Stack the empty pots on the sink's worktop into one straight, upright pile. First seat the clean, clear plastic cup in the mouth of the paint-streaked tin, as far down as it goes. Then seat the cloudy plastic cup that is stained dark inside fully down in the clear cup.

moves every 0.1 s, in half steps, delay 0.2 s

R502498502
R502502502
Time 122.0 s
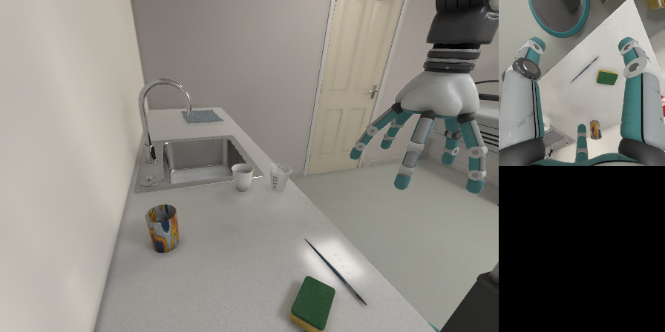C527 R573543341500600500403500475158t500410647i585472647m553573647r447573647l415472647e647415367

R502514502e498516498
R502530502e498532500
R502542502e498544498
R502550502e493546497
R502550502e493546497
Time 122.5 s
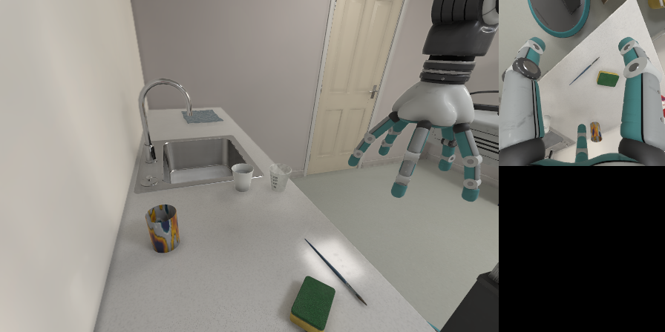C527 R573549341500600500403500475158t500410647i585472647m553573647r447573647l415472647e647421367

R502546502e496544499
R502540502e498544500
R502540502e498544500
R502540502e498544498
R502542502e496544499
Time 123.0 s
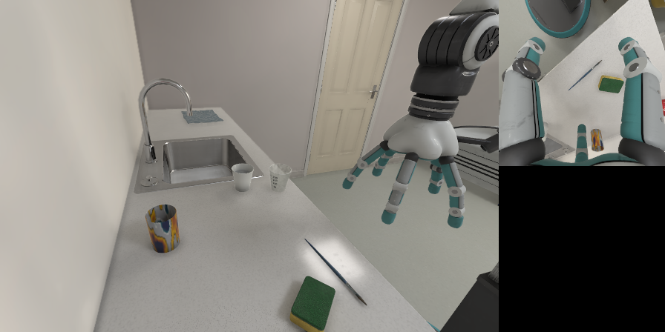C527 R573562341500600500403500475158t500410647i585472647m553573647r447573647l415472647e646433366

R502540502e498542498
R502538502e498542500
R502528502e504540501
R502514502e504528501
hold
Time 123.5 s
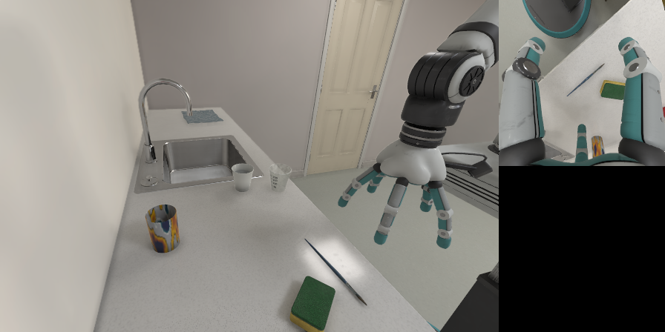C527 R573572341500600500403500475158t500410647i585472647m553573647r447573647l415472647e647444367

hold
hold
hold
R501500504
R495500517500498502500t500504500i496501500m498497500r502497500l504501500
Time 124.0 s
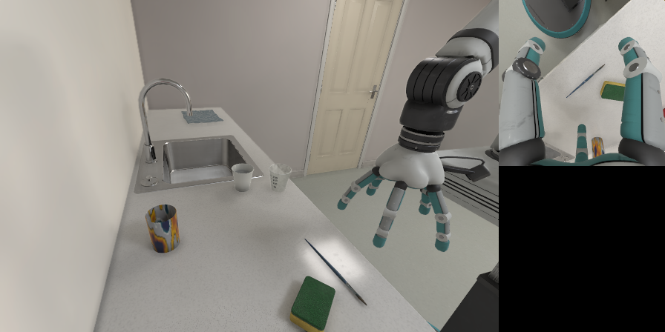C527 R573573341500600500403500475158t500410647i585472647m553573647r447573647l415472647e647445367

R490498534501498504500t500507500i493502500m496494500r504494500l507502500
R480498558501496508500t500510500i491503500m494492500r506492500l509503500
R474498580502492510500t500510500i491503500m494492500r506492500l509503500
R468498593502488514500t500508500i490503500m494492500r506492500l510503500
R463496600503488516500t500506500i490503500m494492500r506492500l510503500
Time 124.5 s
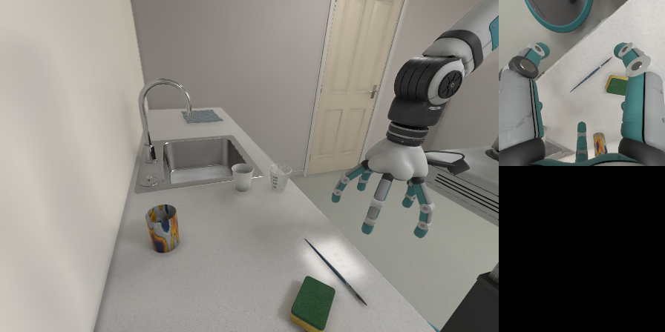C527 R568573352496600501404496472142t500421647i575475647m546564647r454564647l425475647e648445370

R464496604504486520500t500505500i491503500m495493500r505493500l509503500
R464498604504484522500t500506500i496501500m498497500r502497500l503501500
R465498602504484522500i501500500m500501500r500501500l499500500
R465496598504484522500i490504500m493491500r507491500l510504500
R468496591504486522500t500497500i499500500m500499500r500499500l500500499
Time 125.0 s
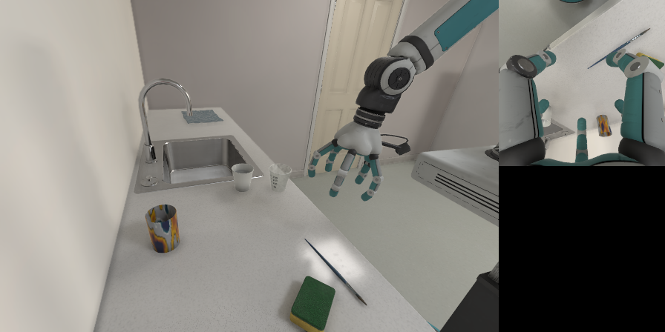C527 R557572379478598501411481459123t500431647i565478647m541556647r459556647l434478647e648444376

R471498585504486520500t500500499i499500500m500499500r500499500l501500500
R475498574503488518500t500502500l497499500
R478500567503490516500
R481500562504490513500t500502500
R480502560504490511500
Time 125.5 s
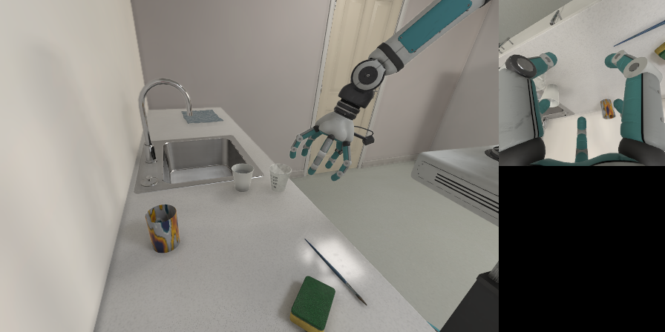C527 R548572401462593499421467448118t500432647i563479647m539554647r461554647l436479647e646445382

R482502556502490512500
R482504556502492512500
R482506556502492512500
R480508558502492512500
R479514563502492512500
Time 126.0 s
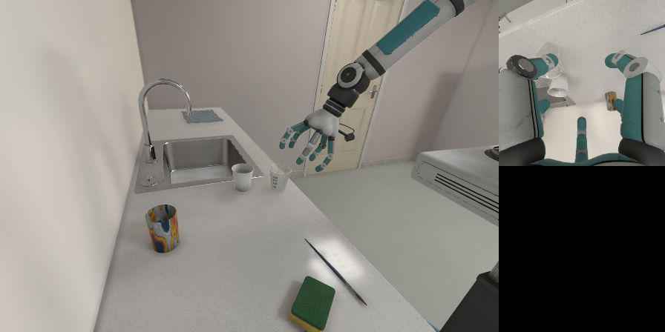C527 R542573416453588497430460441118t500433647i563479647m539554647r461554647l436479647e640448389

R477520565502492512500
R477530565502492512500
R480536560502492510500
R486534545
R492526526503498504500
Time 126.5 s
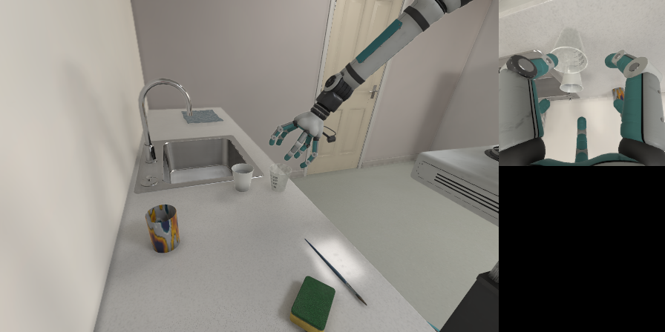C527 R535580434445583494439454436118t500433647i563479647m539554647r461554647l436479647e631455400

R497512509
hold
hold
hold
R502498500
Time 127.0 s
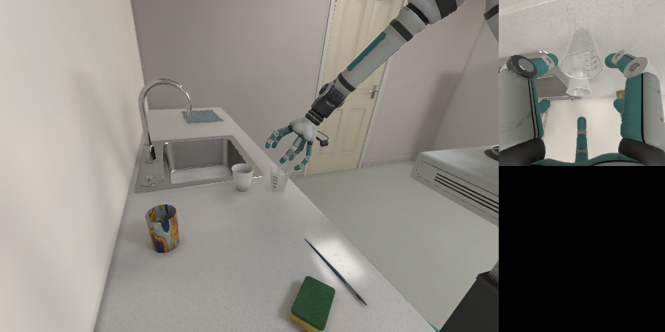C527 R534584437444582494440454435118t500433647i563479647m539554647r461554647l436479647e628457403

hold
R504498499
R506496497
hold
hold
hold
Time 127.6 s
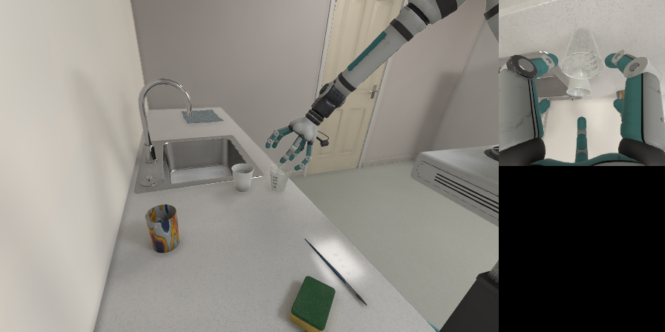C527 R534583437444582494440454435118t500433647i563479647m539554647r461554647l436479647e629457403

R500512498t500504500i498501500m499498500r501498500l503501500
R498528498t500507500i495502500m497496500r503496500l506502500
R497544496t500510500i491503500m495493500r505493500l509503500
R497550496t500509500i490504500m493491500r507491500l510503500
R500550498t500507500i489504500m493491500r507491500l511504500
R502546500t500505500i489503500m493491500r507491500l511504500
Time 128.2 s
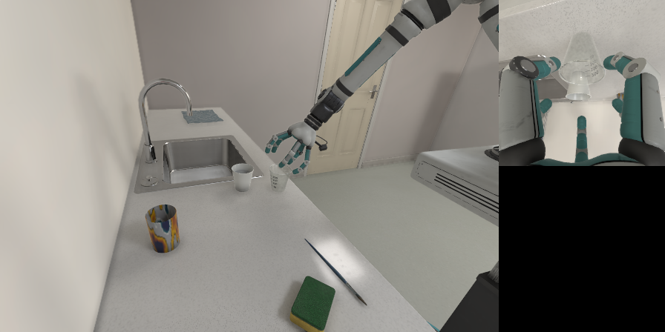C527 R533591437444583494440454435104t500441647i557481647m536549647r464549647l443481647e624462406

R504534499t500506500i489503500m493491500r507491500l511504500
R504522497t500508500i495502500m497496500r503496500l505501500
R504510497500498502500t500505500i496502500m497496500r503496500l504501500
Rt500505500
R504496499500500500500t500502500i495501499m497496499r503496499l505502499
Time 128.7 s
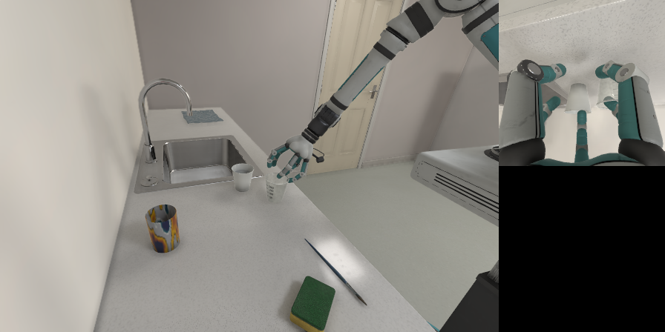C527 R533601437444582494440454434078t500452647i544486647m527538647r473538647l456486647e619466409

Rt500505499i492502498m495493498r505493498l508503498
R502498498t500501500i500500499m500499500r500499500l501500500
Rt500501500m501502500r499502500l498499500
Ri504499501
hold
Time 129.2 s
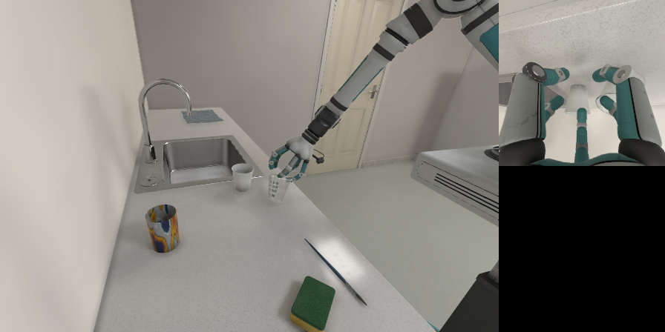C527 R533601437444582494440454434068t500456646i539487646m524533646r476533646l461487646e619466409

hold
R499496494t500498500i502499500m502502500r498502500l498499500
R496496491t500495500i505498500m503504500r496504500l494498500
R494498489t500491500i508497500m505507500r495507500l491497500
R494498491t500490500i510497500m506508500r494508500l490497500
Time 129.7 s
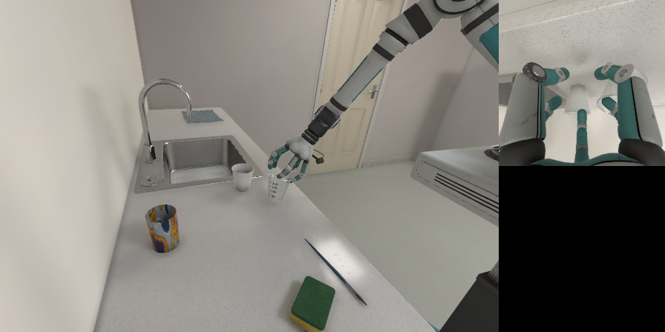C527 R532601436444582494440454434074t500455646i543486647m526536646r474536646l458486646e619466408

R494498491t500489500i511497500m507509500r493509500l489497500
R494498489t500489500i511496500m507510500r493510500l489497500
R496496489t500489500i511496500m507510500r493510500l489496500
R496492491t500492500i508497500m505507500l492497500
R499484494
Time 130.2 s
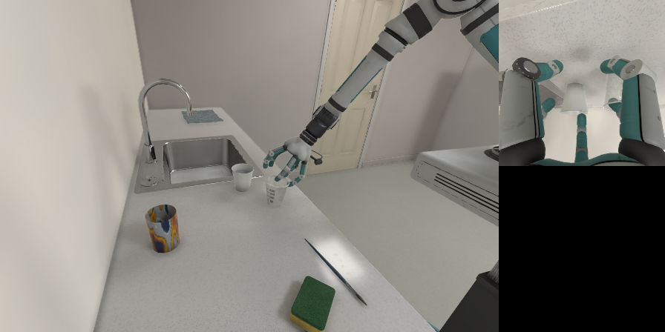C527 R530601434444582494440454434105t500439647i557481647m535549647r464549647l443482646e618467407

R502474498
R504456497
R503442493500498500500
R497438470500490500500
R494446442500482500500
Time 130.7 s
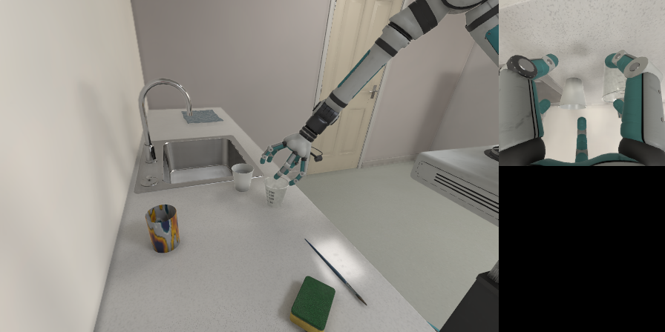C527 R529593433443582494440454434117t500433647i563479647m539554647r461554647l437479646e622462404

R490468423500480500500
R490492421500482500500
R493502436498488500500
R497502458498494500500
R500498480
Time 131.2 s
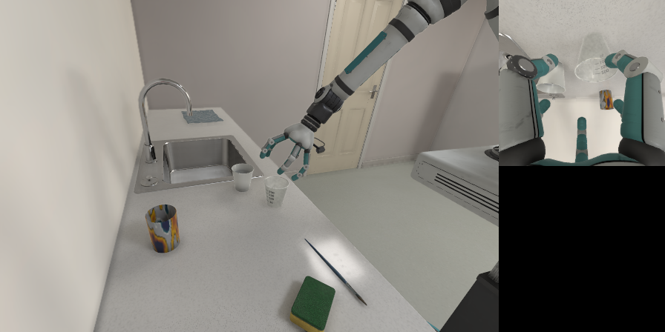C527 R527585416445582486451454426117t500433647i563479647m539554647r461554647l437479646e624458397

hold
R502498500
hold
R502500500t500504500i499501500m499498500r501498500l502501500
R504512499t500508500i496502500m497496500r503496500l505502500
R504524501t500511500i493503500m495493500r505493500l509503500
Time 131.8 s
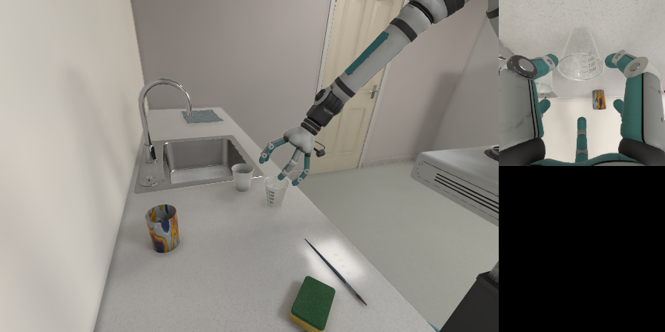C527 R526585413445582484452454426117t500433647i563479647m539554647r461554647l437479646e624458396

R502538502502500498500t500510500i490503500m494491500r506491500l510503500
R500544502i489503500m493491500r507491500l511504500
R502546500t500505500i489503500m493491500r507491500l511504500
R504540499t500507500i489504500m493491500r507491500l511503500
R504528499502500500500t500505500i495502500m497496500r503496500l505501500
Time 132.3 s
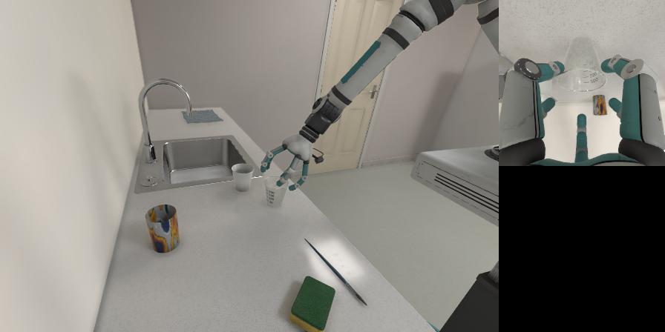C527 R526595413446583485451455425091t500446647i552483647m532544647r468543647l449484646e618463398

R504518499t500505500i495502500m497496500r503496500l504501500
R502508500t500502500i499500500m500499500r500499500l501500500
Rt500504499i494502498m497495499r504495499l506502499
Rt500504499i493502498m496494498r504495498l507502498
Rt500504499i492502498r504494498
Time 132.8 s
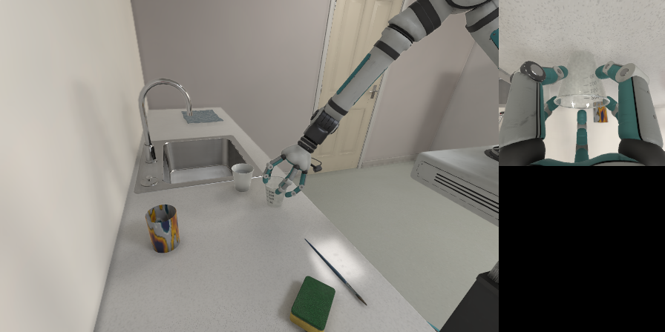C527 R526601413447583485451455425076t500453647i544486647m527537647r473537647l457486646e615466399

Rl507502499
Ri494502499m496495499r502498500
hold
Rm497495499
Ri494501499r501498500
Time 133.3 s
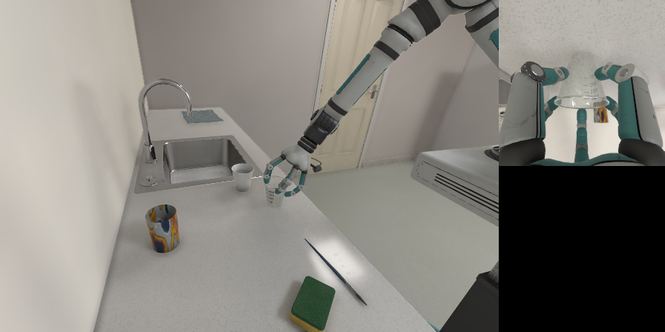C527 R526601413447583485451456425071t500455646i542487646m526536646r476533645l458486646e615465399

hold
R502496498
R502484498
R497470496
R492450491
R483432487500502500500
R476426482500504500500
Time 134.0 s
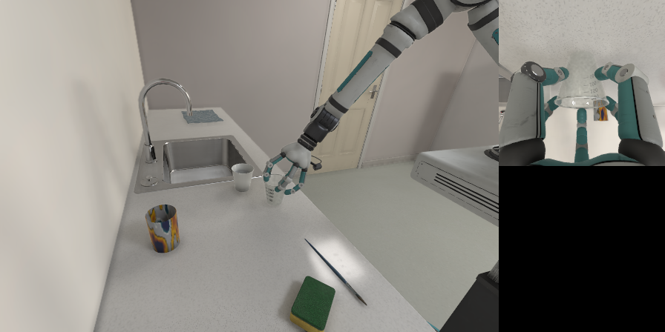C527 R526597413447583485451455425070t500455646i542487646m526536646r476533646l458486647e618463397

R467428477500504500500
R459434473500504500500
R450440468498506500500
R445450463498506500500
R438458458500506502500
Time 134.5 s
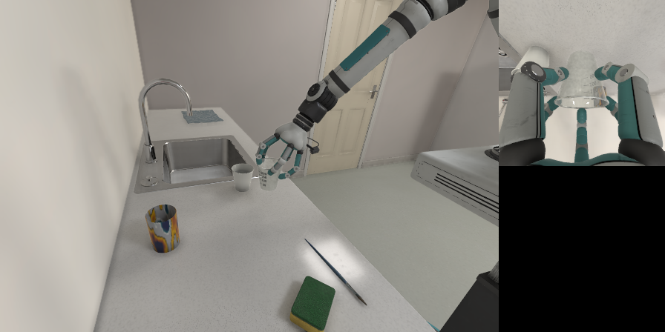C527 R517578407446583487448456427070t500455646i542487646m526536646r476533646l458486647e623457391

R431466456500508502500
R426474452500508502500
R422482449500508500500
R417488448498508500500
R415494446498510502500
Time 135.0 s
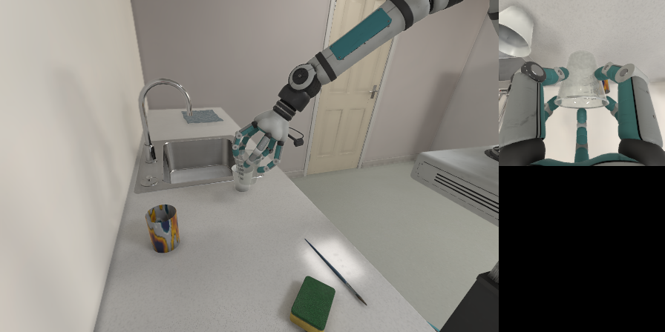C527 R498569396445583491444455430070t500455646i542487646m526536646r476533646l458486647e615462385

R415498444500510502500
R413498445500508502500
R413498445500508502500
R413500445498508502500
R415502446498506502500i494500499m498494499r501499500l507501498
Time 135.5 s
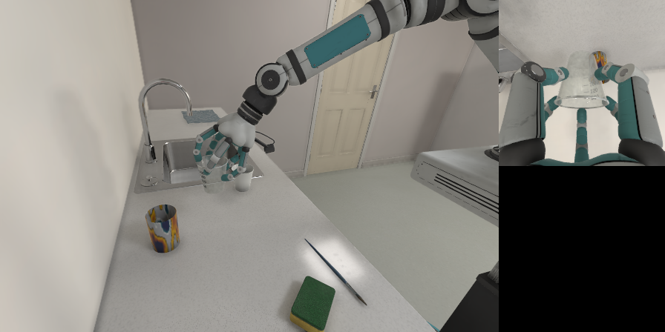C527 R474569381445583495439455435070t500455646i542487646m526536646r476533646l458486647e601476378

R422506451500504502500
R433508457500504502500
R452508470
R470506479
R486502490
